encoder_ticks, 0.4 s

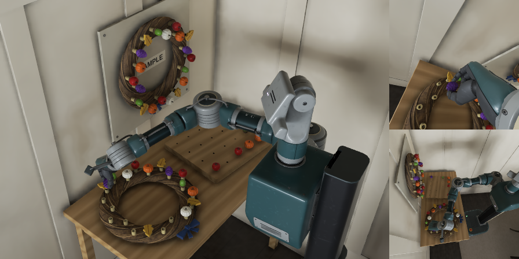R joints 88 3 -100 71 53 -81 95, 646 101 155, 2 0 -100, 94 -35 1, 13, tips 15 27 124, 16 66 125, 7 44 65, -10 42 58, -22 41 53. Torso joints 657. Base. Camera -247 903 1317, 43 -65 -62, -83 -56 0
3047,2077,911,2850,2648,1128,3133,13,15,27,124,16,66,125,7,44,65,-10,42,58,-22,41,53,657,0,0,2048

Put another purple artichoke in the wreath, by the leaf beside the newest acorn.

3024,2045,915,2743,2638,1178,3080,0,16,32,123,16,61,124,7,44,65,-10,41,58,-21,41,53,657,0,0,2048
